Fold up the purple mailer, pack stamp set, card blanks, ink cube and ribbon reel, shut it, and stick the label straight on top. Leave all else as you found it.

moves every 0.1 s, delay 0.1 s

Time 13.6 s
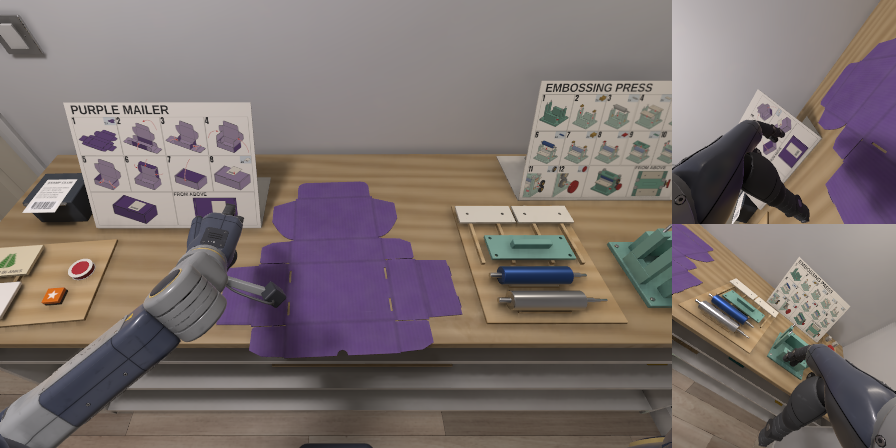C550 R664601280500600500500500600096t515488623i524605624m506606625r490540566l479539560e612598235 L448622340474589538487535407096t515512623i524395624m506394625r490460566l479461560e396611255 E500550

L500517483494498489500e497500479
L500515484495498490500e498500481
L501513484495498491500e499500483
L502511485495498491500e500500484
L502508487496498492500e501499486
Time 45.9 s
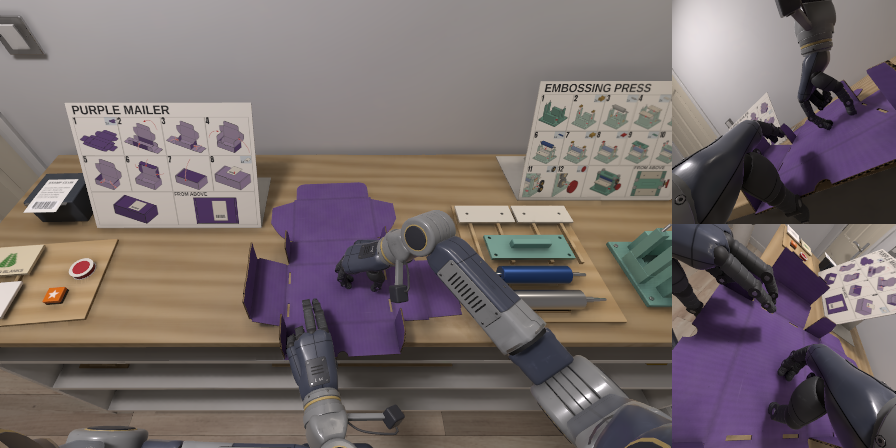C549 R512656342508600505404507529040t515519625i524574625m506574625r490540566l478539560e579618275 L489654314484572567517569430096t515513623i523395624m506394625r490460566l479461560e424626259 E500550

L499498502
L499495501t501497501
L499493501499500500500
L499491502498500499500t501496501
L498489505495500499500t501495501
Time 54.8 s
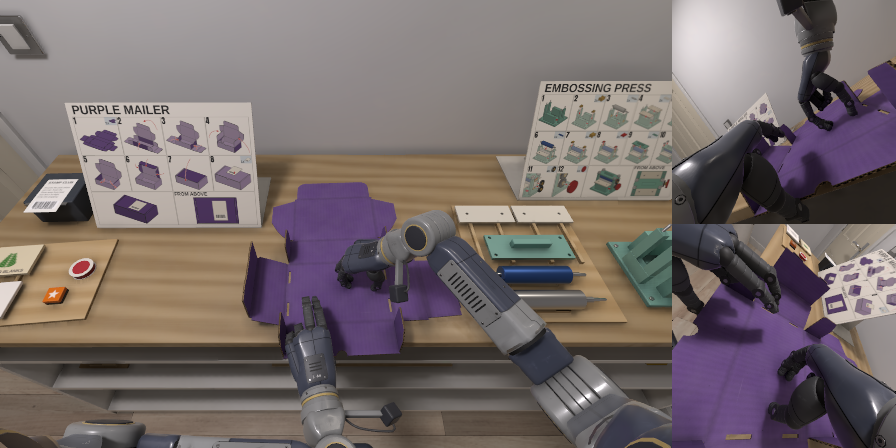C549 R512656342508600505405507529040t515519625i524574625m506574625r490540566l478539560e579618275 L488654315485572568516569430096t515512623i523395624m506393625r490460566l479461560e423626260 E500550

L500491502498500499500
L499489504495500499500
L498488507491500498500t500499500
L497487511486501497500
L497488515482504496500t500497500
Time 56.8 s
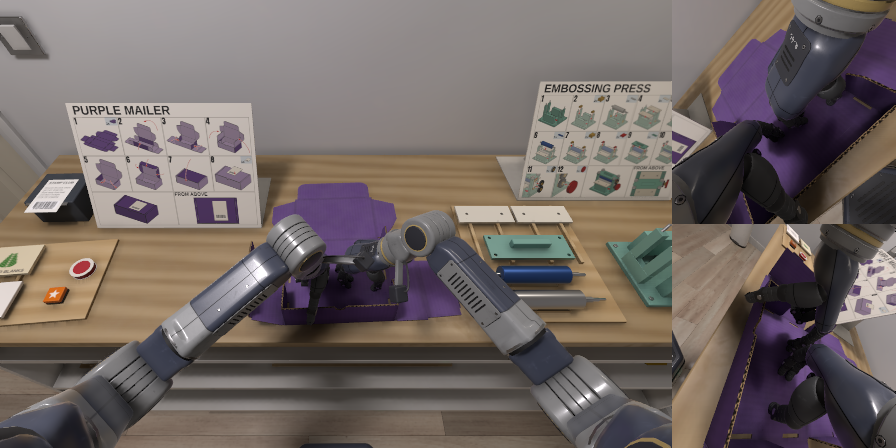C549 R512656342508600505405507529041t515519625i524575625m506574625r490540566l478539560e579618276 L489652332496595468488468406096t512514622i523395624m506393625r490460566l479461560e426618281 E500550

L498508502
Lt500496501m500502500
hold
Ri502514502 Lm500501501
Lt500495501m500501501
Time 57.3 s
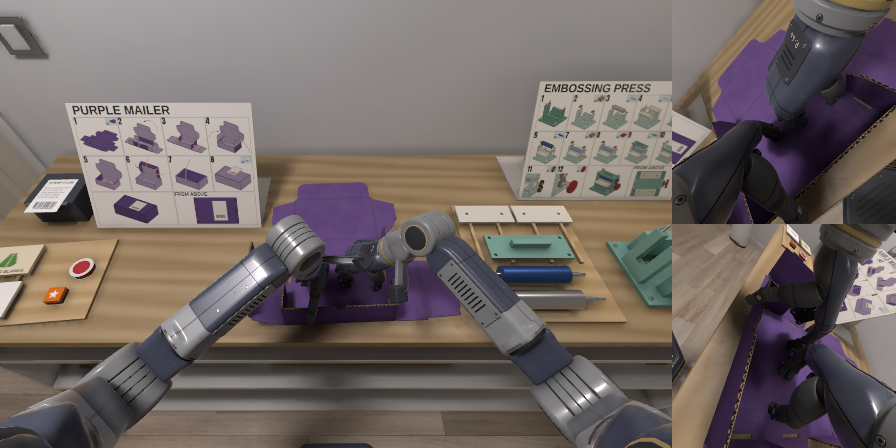C549 R512656342508600505405507529041t515519625i524575625m506574625r490540566l478539560e579618276 L489652332496595468488468406096t514512622i523395624m506393625r490460566l479461560e426619281 E500550

hold
hold
Lt500496501
Ri503515500
hold
Lt500496501m500501501
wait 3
R502507500t500508500i501497501m500492500 Lt500496501
R504498503t500503499i500500501m500499499
R506487508t500513497i499492499m500495498r500500498l501500499
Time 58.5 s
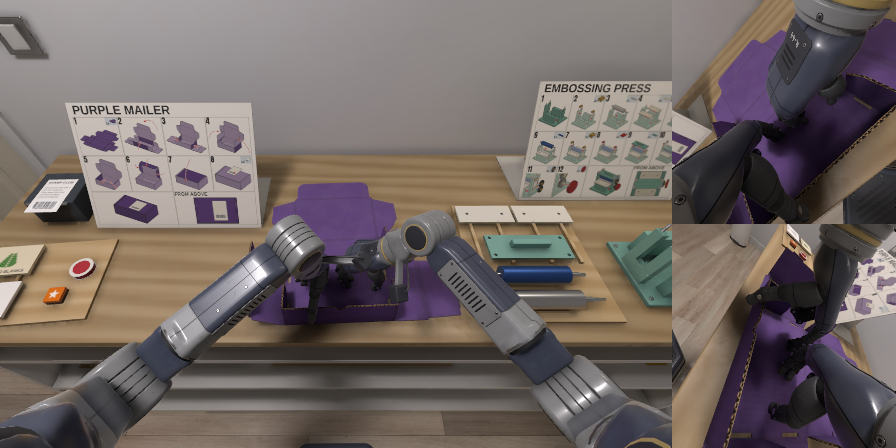C549 R513656342509599505405507529040t515520625i524577626m506573625r490540566l478539560e579618276 L489652332496595468487468406096t515512622i523395624m506394625r490460566l479461560e426619281 E500550

R509475513t502523493i498484496m500490496r500500497l501500497
R512467517t503530490i498482495m500485495
R515465522t499494503i500499501m500501502r500500502l500500501
R517470528498497501500t498487506i501502503m500502504
R517477533496494504500t498488505i501504502m500504503r500500502 Lm500499500
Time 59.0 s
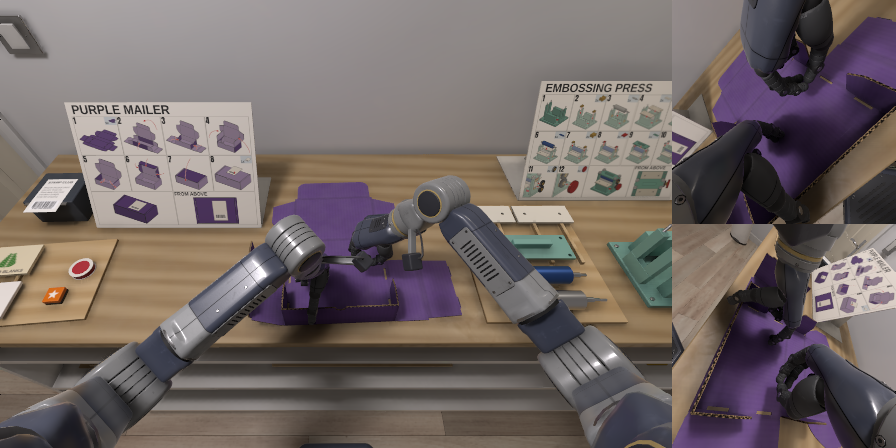C550 R519642349512599504405510529000t517546618i523560623m506560621r490540564l479539557e582610284 L489652332496595468487468406096t516513622i523395624m507394625r490460566l479461560e426619280 E500550

R515484534494489508500t501512496i499493498m500492498r500501498l500500498
R512490531492485512500t500499500i500499500m500499500r499500500l500500501
R508496526493486511500r500500501l500500501 Lm499499501
R505502520496490507500t499490503
R502508512498495504500
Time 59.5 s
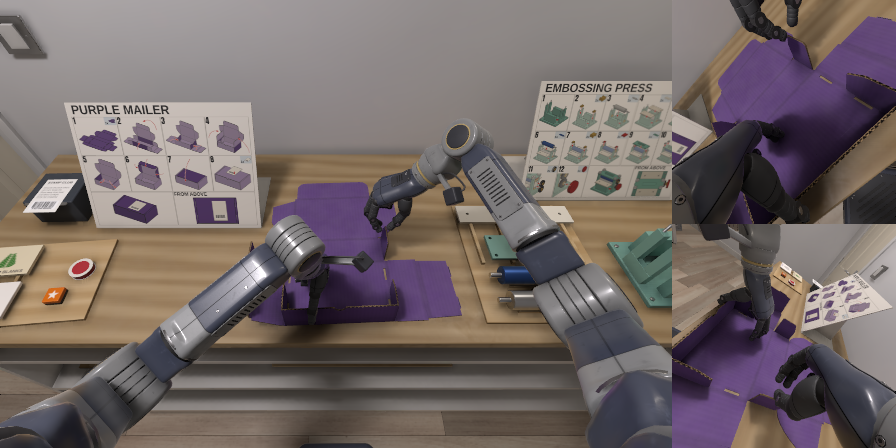C550 R526634366496600493400497507012t515535623i523562625m506562625r490540566l478539559e578596300 L489652332496595468487468406096t516513622i523395624m507394625r490460566l479461560e426619280 E500550

R501512505 Lt499495501
R501509501 Lm499498500
R500504499
hold
hold
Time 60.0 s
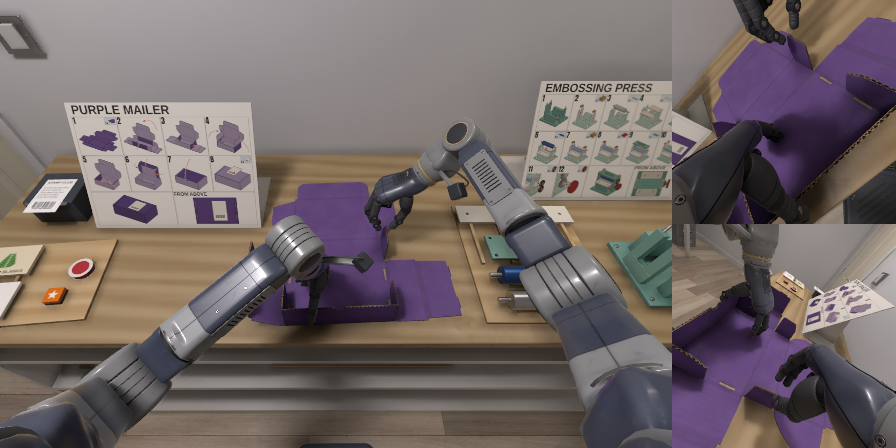C550 R526638369493599491400493503018t515530625i524563625m506563625r490540566l478539560e575594303 L489652332496595468487468406096t515512622i523395624m506394626r490460566l479461560e426619280 E500550

Lm500498500
hold
R500501501 Lm500497500
R499501502
hold
hold
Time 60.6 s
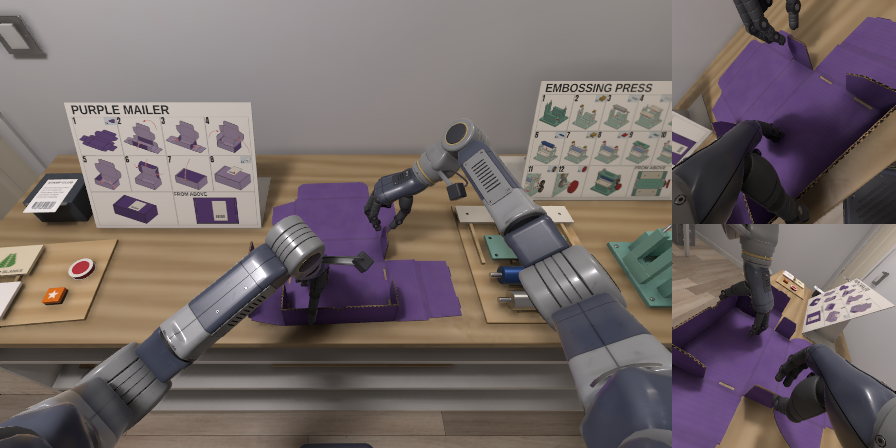C550 R526638369493599491400493503018t515530625i524563625m506563625r490540566l478539560e575594304 L489652332496595468487468406096t515512622i523395624m506394625r490460566l479461560e426619280 E500550

hold
hold
hold
hold
Lm499496500
Lt499496501
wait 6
Lm500495500
hold
hold
hold
R500507501
R500514501
R500516500
R500514500
R500508500
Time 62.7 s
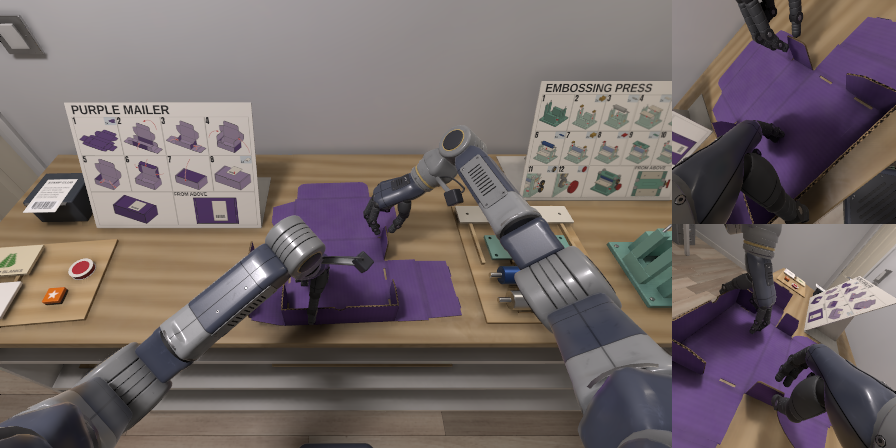C550 R526642370493599491400493503018t515530625i524563625m506563625r490540566l478539560e573594303 L489652332496595468487468406096t515512622i523395624m506394626r490460566l479461560e426619280 E500550

Lm499494499
hold
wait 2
R499504501t500506500i500495500m500495500
R499507502
Rt500506500i500494500m500495500
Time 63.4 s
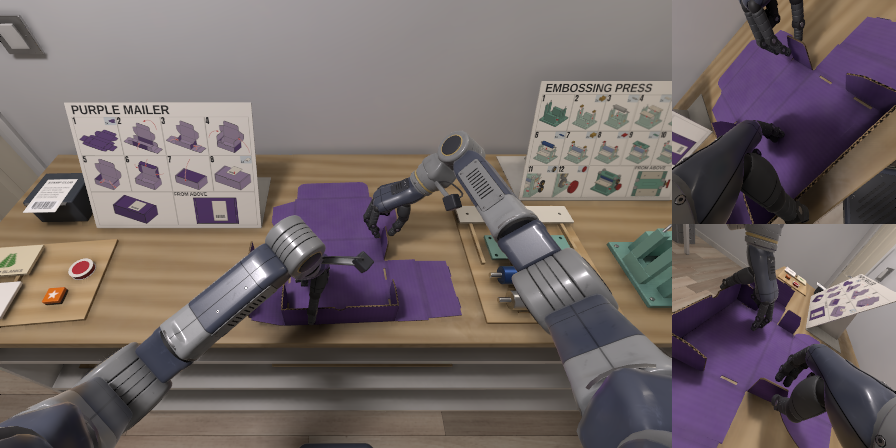C550 R526646370493599491400493503017t515531625i524563626m506563625r490540566l478539560e573595303 L489652332496595468487468406096t515512622i523395624m506394625r490460566l479461560e426619280 E500550

R500501500t500506500i500494500m500495500
Rt500505500i500494500m500495500 Lm500494499
Rt500505500i500494500m500495500
Rt500502500m500495500
Rt501513495i499495497m500495497r500500499l500500499
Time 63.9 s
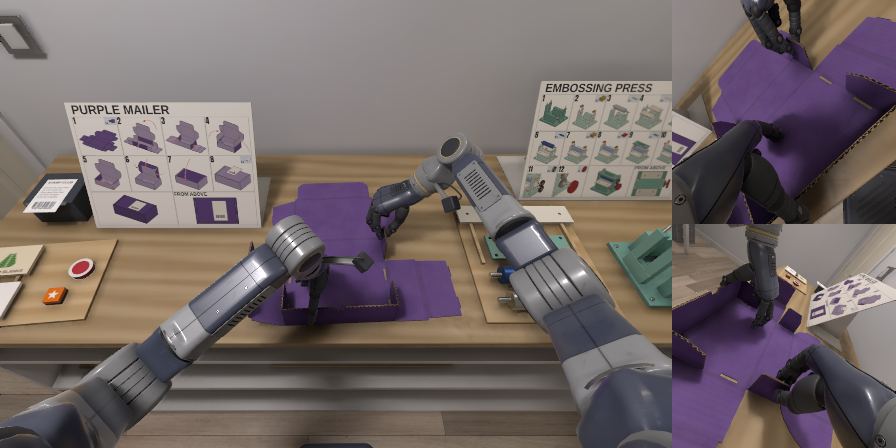C550 R526647370493599491400493503001t515539625i524554626m506555626r490540566l478539560e572595304 L489652332496595468487468406096t515512622i523395624m506394625r490460566l479461560e426619280 E500550

Rt503524489i497490495m499491494r500500497l501500497
Rt504533483i496486493m499487492 Lm500494500
R499499498504500500500m499487492r500500497e509504494
R499497494508500500500t504529485i496485493m499486492r500500497l501500497
R500496491511500501500r500500497
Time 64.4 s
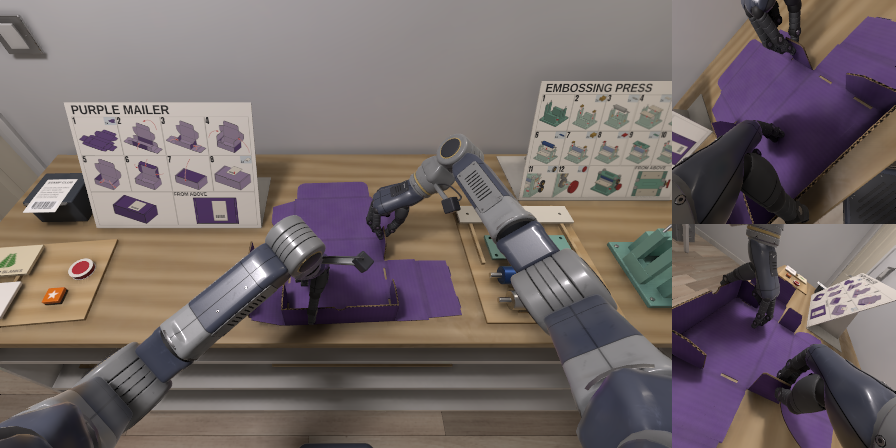C550 R526647370493600494400494503000t515542624i524553625m507554625r490540563l479539557e574596302 L489652331496595468487468406096t515512622i523395624m506394625r490460566l479461560e426619280 E500550

R501496490514500501500t505529486r500500497
R501495487517500501500r500500497l500500498 Lt500496501m500493499
R500495485519500501500
R500496483521500501500r500501497l500500498
R500497481523499501500 Lm499493499
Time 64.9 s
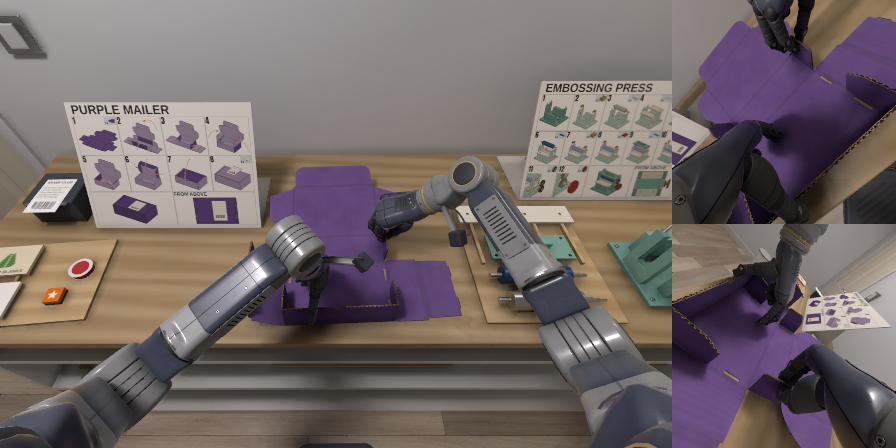C550 R527644365492597522400492501000t513542624i521553625m504554625r491540559l479539554e582609286 L489652331496595468487468406096t515512622i523395624m507394625r490460566l479461560e426619280 E500550

R500499480523499501500
R500500481521500501500r499501499l500501499e489526451
R499501482516500501500
R499502484510500500500
R499503484506499500500r500501499l500501499
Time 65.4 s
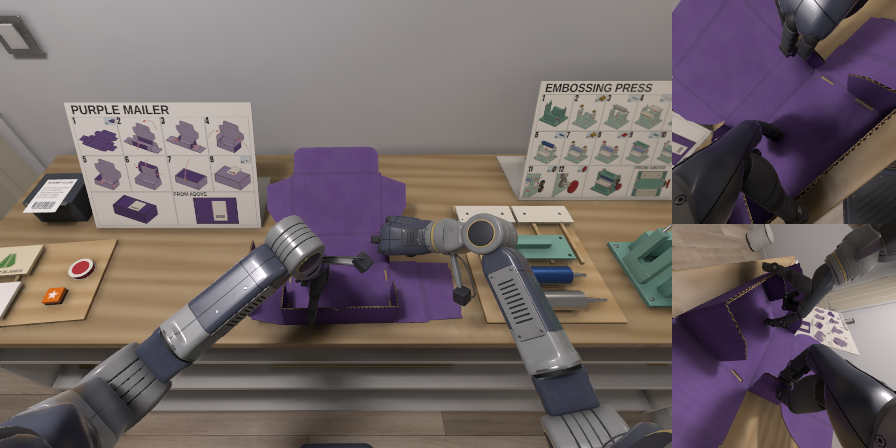C550 R527643357490580559401490497000t513542624i521553625m504554625r490541557l479540552e578624260 L489652331496595468487468406096t514512622i523395624m507394625r490460566l479461560e426619280 E500550

R499505484504499500500 Lm498493499
R499506485503499500500 Lt502496501
R499507486502500500500
R499509488501500500500
R499509489501499500500
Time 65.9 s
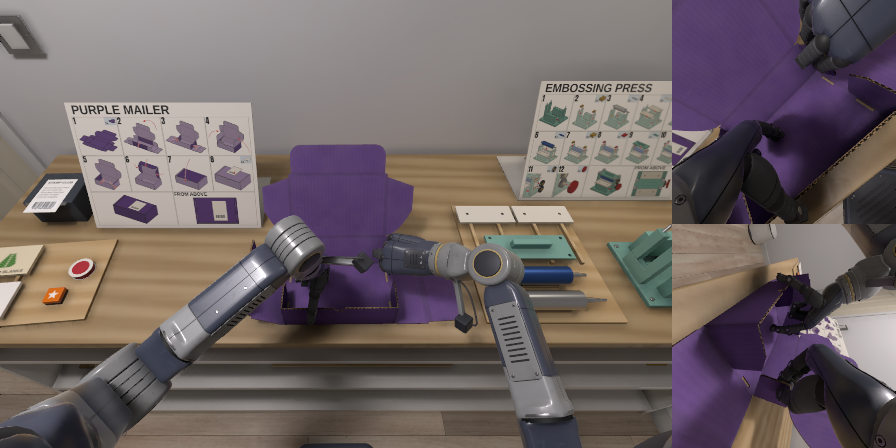C550 R528645350490574567401490497000t512541624i521553625m504554624r490542556l478541551e568629248 L489652332496595468487468406096t514512622i523395624m507394625r490460566l479461560e426619280 E500550

R499510490 Lt502496501m497493499
R499510492500499500500
R499508494 Lt503496501
R499507496499500499500
R499506497
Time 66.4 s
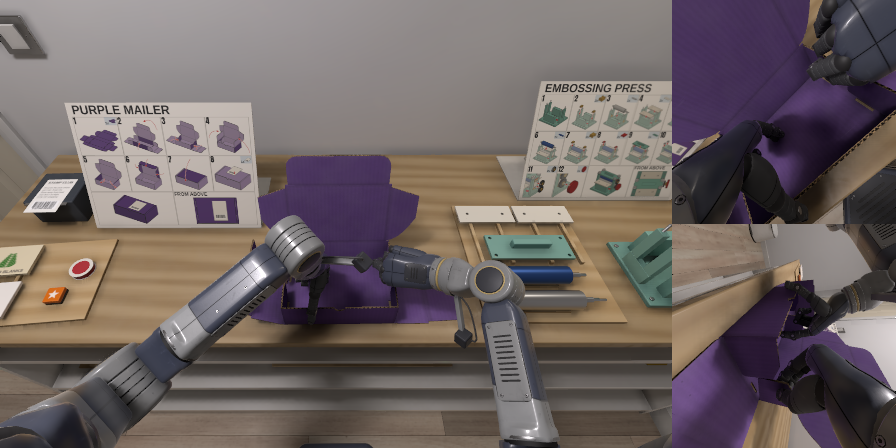C549 R528647347490571570401490496000t512541624i521553625m504554624r490542556l478541551e559631242 L489652332496595468486468406096t514511622i523395624m507393625r490460566l479461560e426619280 E500550

R499506498498499500500 Lm497494500
Ri499484493m501488494r500501500l500501500
R500504499
R499500505496499500500
R498495510494499500500
